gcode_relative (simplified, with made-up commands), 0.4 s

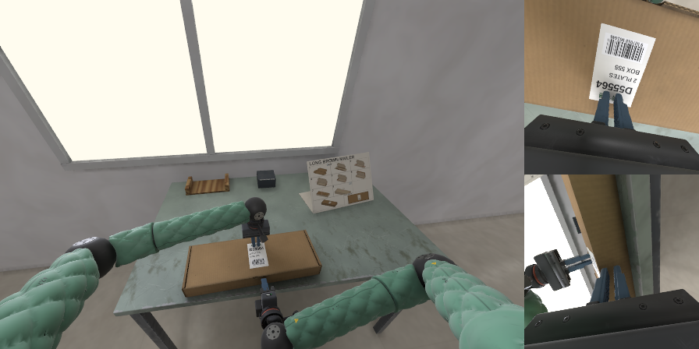R 516 -73 910, 93 2 -36, -36 -1 -93, 10. L 679 -60 937, 0 0 -100, -3 100 0, 10. Base. Camera 150 -14 1650, 83 -11 -55, -14 -99 0

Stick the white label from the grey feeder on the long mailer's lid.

T1 G91 G1 X8.1 Y-0.9 Z-4.2 A0.1 B0.3 C0.0 S10.0
T2 G91 G1 X-18.7 Y-0.5 Z-0.4 A0.0 B0.0 C0.0 S9.9
